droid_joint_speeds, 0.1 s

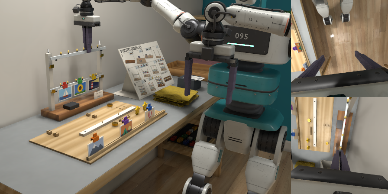R joints 28 123 -49 68 -58 87 -44, 189 -732 287, 0 0 -100, -1 -100 0, 5. L joints 103 11 -86 85 102 -97 76, 440 -5 262, 0 0 -100, 0 100 0, 128. Torso joints 343. Base. Camera 1376 334 574, -81 -49 -31, -53 85 3

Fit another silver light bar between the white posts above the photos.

[0.01, -0.02, -0.04, 0.00, -0.01, -0.03, -0.01, 1.00, 0.00, -0.01, 0.00, -0.01, 0.00, 0.00, 0.00, 0.00, 0.000, 0.000, 0.000, 0.00]
